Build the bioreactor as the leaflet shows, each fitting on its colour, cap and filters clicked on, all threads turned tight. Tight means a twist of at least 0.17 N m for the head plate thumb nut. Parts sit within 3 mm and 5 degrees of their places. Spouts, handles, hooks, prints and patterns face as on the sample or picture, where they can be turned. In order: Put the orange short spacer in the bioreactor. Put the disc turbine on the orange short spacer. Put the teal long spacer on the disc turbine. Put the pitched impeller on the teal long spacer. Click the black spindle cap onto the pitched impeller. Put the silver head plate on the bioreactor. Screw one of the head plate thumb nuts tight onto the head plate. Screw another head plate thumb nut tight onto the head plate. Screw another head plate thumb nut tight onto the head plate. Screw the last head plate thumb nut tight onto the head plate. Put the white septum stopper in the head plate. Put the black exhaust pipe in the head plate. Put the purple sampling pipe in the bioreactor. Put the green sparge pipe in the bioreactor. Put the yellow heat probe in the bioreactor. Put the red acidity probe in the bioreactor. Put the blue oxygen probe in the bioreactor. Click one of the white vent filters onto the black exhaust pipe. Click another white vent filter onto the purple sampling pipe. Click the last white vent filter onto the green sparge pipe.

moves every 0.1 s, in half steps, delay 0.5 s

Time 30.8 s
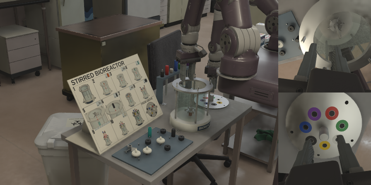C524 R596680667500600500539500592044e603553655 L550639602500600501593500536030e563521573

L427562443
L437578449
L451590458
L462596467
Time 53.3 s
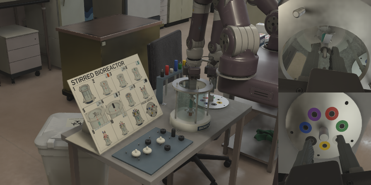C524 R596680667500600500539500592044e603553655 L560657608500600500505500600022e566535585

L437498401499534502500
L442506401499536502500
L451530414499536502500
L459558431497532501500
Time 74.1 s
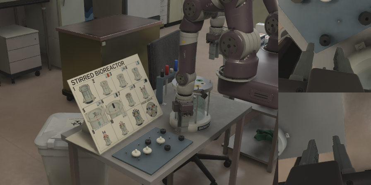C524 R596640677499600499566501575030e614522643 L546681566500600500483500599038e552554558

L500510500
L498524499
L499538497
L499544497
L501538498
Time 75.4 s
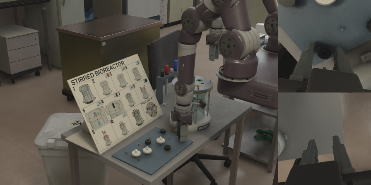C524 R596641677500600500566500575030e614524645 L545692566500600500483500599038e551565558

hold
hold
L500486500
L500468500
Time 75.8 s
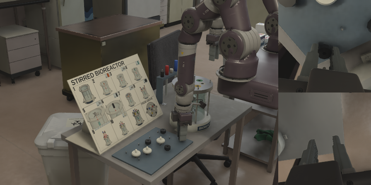C524 R596641677500600500566500575030e614524645 L545692566500600500483500599024e551565558

L503442499
L502418501500498500500
Re501500498 L504402506500492500500e494402517
Re502502496 L507396514498484499500e495396526
L510396522498474499500
L511402529498466499500
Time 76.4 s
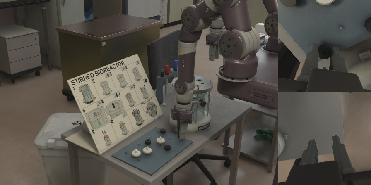C524 R596641677500600500566500575030e614524645 L545689566500600500483500599024e551562559

L512418532501464498500
L512436532501466498500
L512444532500468500500
L511454529498472499500
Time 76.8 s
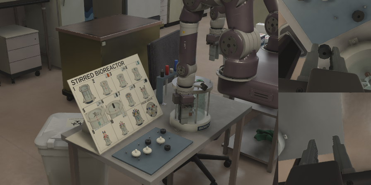C524 R596641677500600500566500575030e614524644 L546670568499600500478499597024e552543561

L510468526501478498500
L511478525501482498500
L511478520500482500500
L509476519500482500500
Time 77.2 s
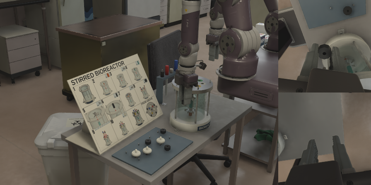C524 R596641677500600500566500575030e614524644 L548652575500600500455499589024e553526566

L506476520499484502500
L507476523497482501500
L516468547500466500500e534488489
Re498500505 L526460573500450500500e525492489
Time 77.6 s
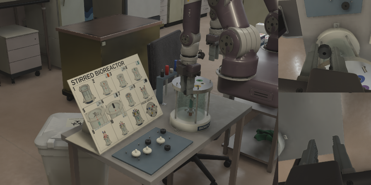C524 R596641677500600500566500575030e614524644 L550645580500600500440500580024e555519571

L532460589500444500500e541496506
L533466596501444498500
L535478597503448499500
L535486597503450499500
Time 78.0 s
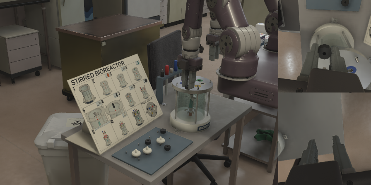C524 R596641677500600500566500575030e614524644 L552640585500600500431500572024e559515570

R500498496 L532498594503458499500
L529508586501466498500
L522522563503476499500
L514534537503486499500
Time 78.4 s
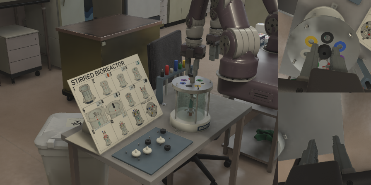C524 R596641677500600500566500575030e614524645 L557633602499600499409500542024e567514571

L505530513
L502516501
L500504496
hold
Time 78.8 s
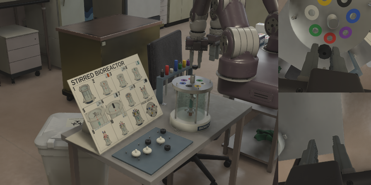C524 R596641677500600500566500575030e614524645 L564632622500600499401500513024e571520579

hold
L501500498
hold
hold
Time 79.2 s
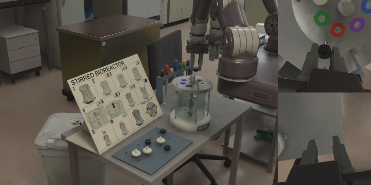C524 R596641677500600500566500575030e614524644 L566637628500600500400500506024e572526584

hold
hold
L500498496
L498498495
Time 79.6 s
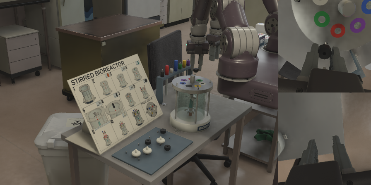C524 R596641677500600500566500575030e614524644 L566638627500600500400500506024e572526584

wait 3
L498504499
L496510500
L496514498
L499514497
L501508498
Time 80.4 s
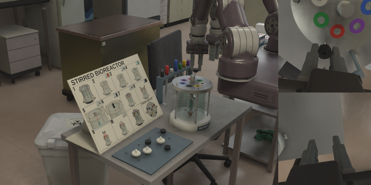C524 R596641677500600500566500575030e614524644 L565638627500600500400500506024e572526584

L499504497
hold
hold
L499504497
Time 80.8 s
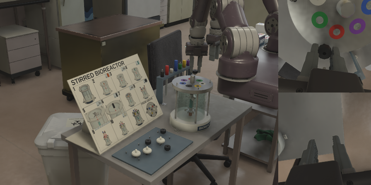C524 R596641677500600500566500575030e614524644 L565640628500600500400500507024e571527585

L499508497500506500500
L499506497500546500500
L499502497501588503500
R499498497 L497498497502612501500
L497498497502616501500
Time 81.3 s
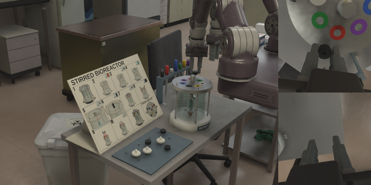C524 R596641677500600500566500575030e614524644 L565641628500600500400500507024e571528586

L497498497501616503500
L497498497501616503500
L497498497501618503500
L496498498501618503500
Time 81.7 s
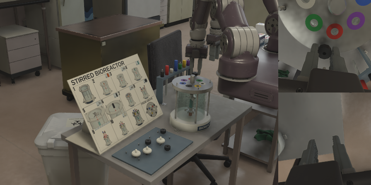C524 R596641677500600500566500575030e614524644 L565642628500600500407500537024e571529587

L496498498502616501500
L496498498502616501500
L496498498502618501500
L496498498502618501500
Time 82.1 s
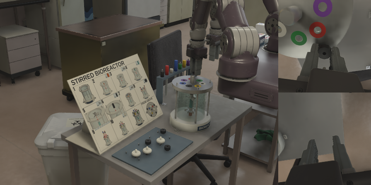C524 R596641677500600500566500575030e614524645 L565642628500600500464501593024e571529587

L496498498502616501500
L496498498502616501500
L496498498502616501500
L498498499502616501500
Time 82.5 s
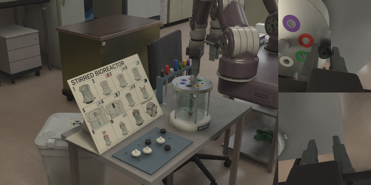C524 R596641677500600500566500575030e614524645 L565643627500600499546501589024e571529587

L498498499502616501500
L498498499502618501500
L498498499502618501500
L498498499502616501500
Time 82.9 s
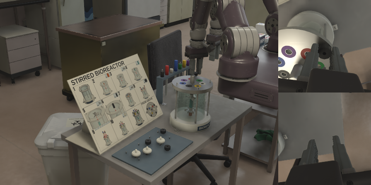C524 R596641677500600500566500575030e614524645 L565643627500600499597500526024e571529587

L498498499500616500500
L498498499500616500500
L498498499500616500500
L499498497500618500500
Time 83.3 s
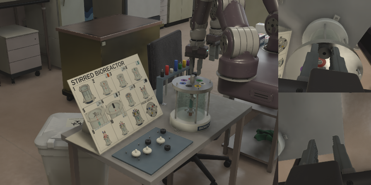C524 R596641677500600500566500575030e614524645 L565643627500600499584500445024e571529587

L499498497500618500500
L499498497500616500500
L499498497502616501500
L499496497502610501500
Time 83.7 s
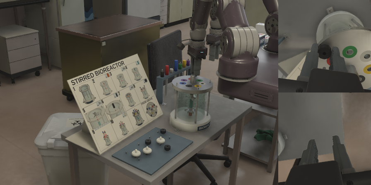C524 R596641677500600500566500575030e614524645 L565643627500600500516500401024e571529587

L499496497502570501500
L497496497502528501500
hold
hold
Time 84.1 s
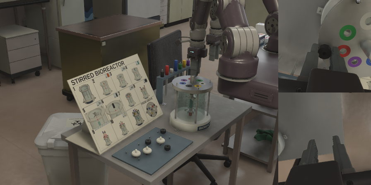C524 R596641677500600500566500575030e614524645 L565643628500600500437500422024e571529587

L497500497500500500510
L497502497500492500500
L497502497500452500500
L497502497500410500500
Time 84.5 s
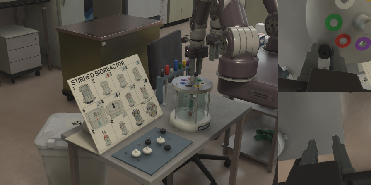C524 R596641677500600500566500575030e614524644 L565643628500600500407500464024e571529587

L499502497500388500500
L501498498500384500500
L502498496500384500500
L502498496500384500500
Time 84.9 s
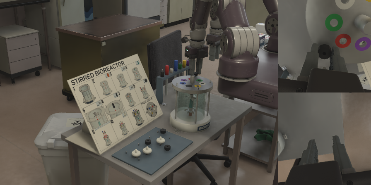C524 R596641677500600500566500575030e614524644 L565643628500600500409500459024e571529587

L502498496500384500500
L501498498500384500500
L499498497500384500500
L499498497500384500500
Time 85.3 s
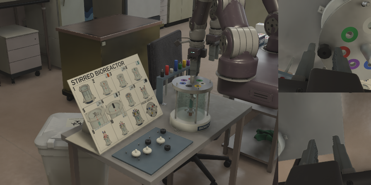C524 R596641677500600500566500575030e614524645 L565643628500600500465500406034e571530587

L500498496500384500500
L502498496501384498500
L501498498503384499500
L501498498500384500500
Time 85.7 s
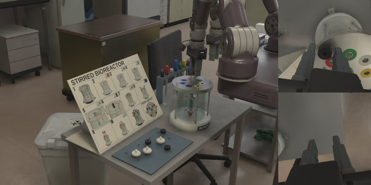C524 R596641677500600500566500575030e614524645 L565643628500600500546500411034e571530587

L500498496500384500500
L500498496500384500500
L501498498501384498500
L501498498501384498500
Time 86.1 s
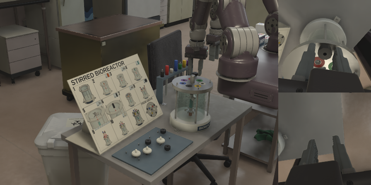C524 R596641677500600500566500575030e614524645 L565643627500600500597500474034e571530587

L499498497500384500500
L499498497500384500500
L501498498501384498500
L502498496503390499500
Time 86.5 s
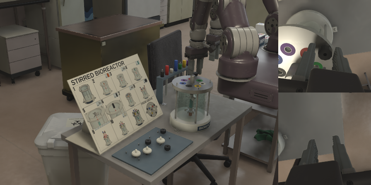C524 R596641677500600500566500575030e614524645 L565643627499600500584501555034e571530586

L502498496502430501500
L502498496500474500500
L499498497500496500500
L499500497500500500466
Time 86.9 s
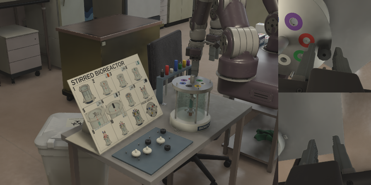C524 R596641677500600500566500575030e614524645 L565643628500600499516501599034e571530586

hold
hold
hold
hold
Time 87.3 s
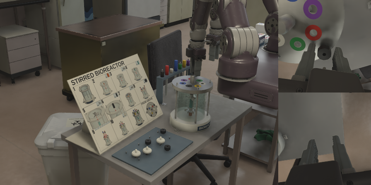C524 R596641677500600500566500575030e614524645 L565643627500600500474500597034e571530586

hold
hold
hold
L501498498500508500500
L501498498500546500500
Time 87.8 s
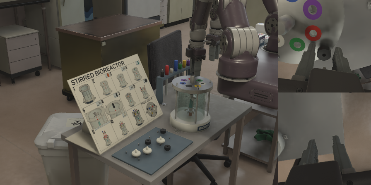C524 R596641677500600500566500575030e614524645 L565643627500600500474500597034e571530586

L501498498500588500500
L501498498500610500500
L499498497500616500500
L499498497500616500500
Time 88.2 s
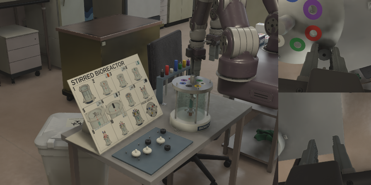C524 R596641677500600500566500575030e614524645 L565643627500600500475500597024e571530586

L500498496500616500500
L500498496502616501500
L500496496502616501500
L500496496501616503500
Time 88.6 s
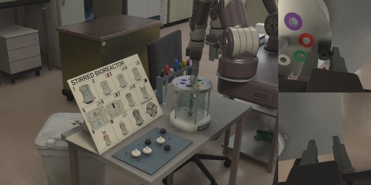C524 R596641677500600500566500575030e614524645 L565643628500600500536500593024e571530586

L498496495501616503500
L498496495502618501500
L498496495501616503500
L497496497501616503500
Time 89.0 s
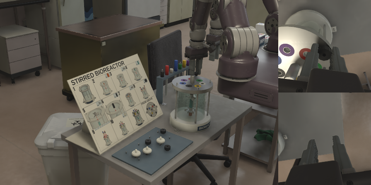C524 R596641677500600500566500575030e614524645 L565643628500600500593500536024e571530586

L497496497501616503500
L495496496501616503500
L495496496501616503500
L495496496501616503500
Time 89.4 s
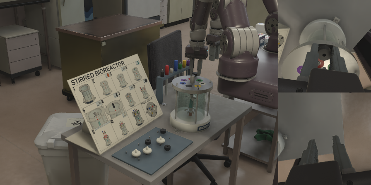C524 R596641677500600500566500575030e614524644 L565643628500600500589500454024e571530586

L495496498501616503500
L495496498502616501500
L496496498502618501500
L496496498502618501500
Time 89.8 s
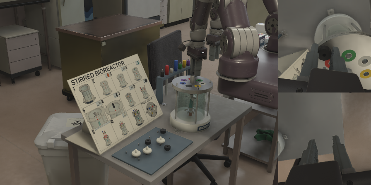C524 R596641677500600500566500575030e614524644 L565643628501600499526499404024e571530586

L496496498502608501500
L496496498502570501500
hold
hold
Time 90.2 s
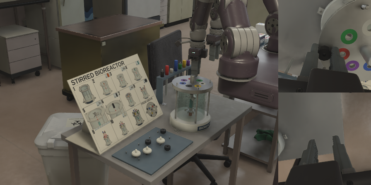C524 R596641677500600500566500575030e614524644 L565643627500600499446499416024e571530586

hold
L496496500502500501510
hold
L499498497
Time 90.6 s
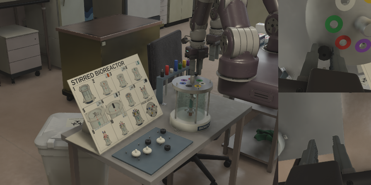C524 R596641677500600500566500575030e614524645 L565643627500600499407500464024e571530586

hold
L502498496502474501500
L502498496502430501500
L502498496501396498500
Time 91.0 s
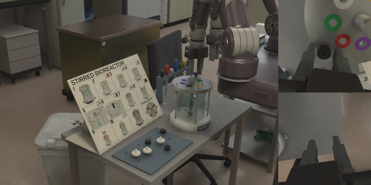C524 R596641677500600500566500575030e614524645 L565643628500600499407500464034e571530586

L501498498501386498500
L499498497500384500500
L499498497500384500500
L501498498500384500500
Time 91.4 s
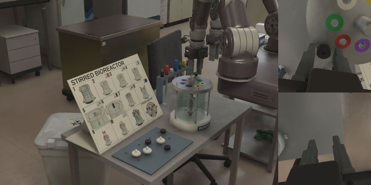C524 R596641677500600500566500575030e614524645 L565643628499600500412500452034e571530586

L501498498501384498500
L502498496501384498500
L500498496500384500500
L500498496500384500500
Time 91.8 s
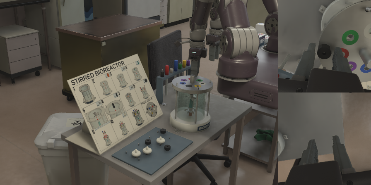C524 R596641677500600500566500575030e614524645 L565643627500600500475500403034e571530586

L499498497500384500500
L501498498501384498500
L501498498501384498500
L500498496500384500500
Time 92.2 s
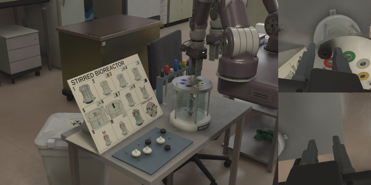C524 R596641677500600500566500575030e614524645 L565643628500600500555500416034e571530586

L500498496500384500500
L501498498501384498500
L501500498501384498500
L499500497500384500500
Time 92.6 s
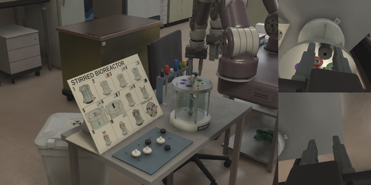C524 R596641677500600500566500575030e614524645 L565643628500600500599500485034e571530586

L500498496500384500500
L502498496501386498500
L502498496501386498500
L501498498500408500500
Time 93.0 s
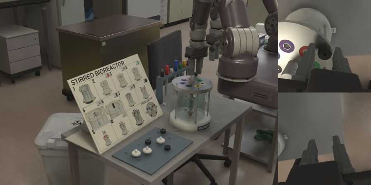C524 R596641677500600500566500575030e614524645 L565643628500600500578500563034e571530585

L499498497500452500500
hold
hold
L501498498502502501466
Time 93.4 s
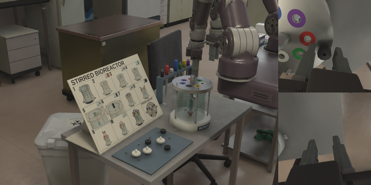C524 R596641677500600500566500575030e614524645 L565643627500600500506500600034e571530585

hold
L501498498500500500500
L501498498
L501498498500524500500
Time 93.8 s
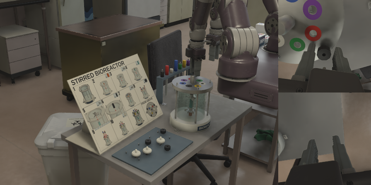C524 R596641677500600500566500575030e614524645 L565643627500600500474500597034e571531585

L501498498500570500500
L501498498500604500500
L501498498500614500500
L501498498500616500500
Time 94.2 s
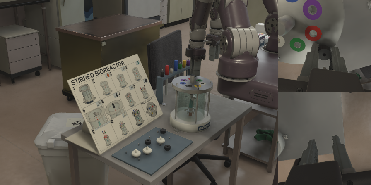C524 R596641677500600500566500575030e614524645 L565643627500600500475500597023e571531585

L500498496502616501500
L500498496502616501500
L500498496501616503500
L500498496501616503500
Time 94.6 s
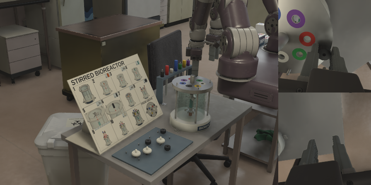C524 R596641677500600500566500575030e614524645 L565643628500600500527500596023e571531585

L498498495499616502500
L498498495499616502500
L498498495499616502500
L498498495499616502500
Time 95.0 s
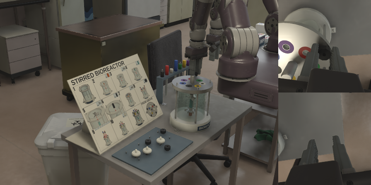C524 R596641677500600500566500575030e614524645 L565643628500600500589500545023e571531585

L496498494499618502500
L495498496501618503500
Re500502500 L495498496501616503500e499496506
L495498496501616503500
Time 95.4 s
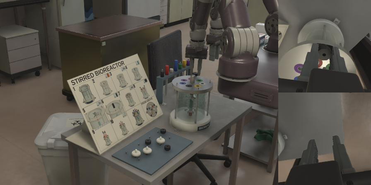C524 R596641677500600500566500575030e614524644 L565643628500600500593500464023e571531585

L495496498501616503500
L495496498501616503500
L495496498501616503500
L495496498504616502500
